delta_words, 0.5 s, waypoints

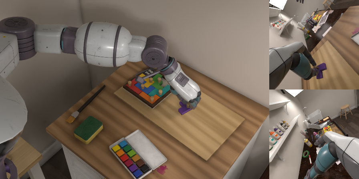R 462 800 299, 63 52 58, 58 17 -79, 119, tips 21 -14 152, 30 130 154, 6 130 155. L 183 978 815, 24 94 23, -75 3 66, 1, tips 21 -43 153, 24 -73 155, 9 -55 79. Base. Camera 1082, -1 74 67, 100 1 0

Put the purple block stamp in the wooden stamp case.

R down 1 tipaway 0 L left 22 down 1 away 60 ccw 35 close 1t501492498i501509497m500500500 B500500500
